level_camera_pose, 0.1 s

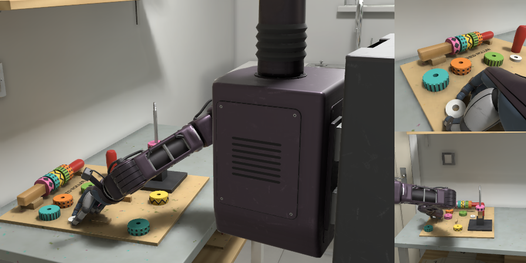R -298 521 1044, -62 77 -16, -24 0 97, 17, tips 14 19 104, 13 61 105, 5 36 59, -8 34 52, -18 33 47. Base. Camera 541, -1 29 96, 100 2 0
R426630511438577484476500597017t500500500i500500500m500500500r500500500l500500500 B500500500

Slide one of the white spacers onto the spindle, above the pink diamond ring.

R426629511438577484475500597013t499503500i500496500m500500499r500500499l500500499
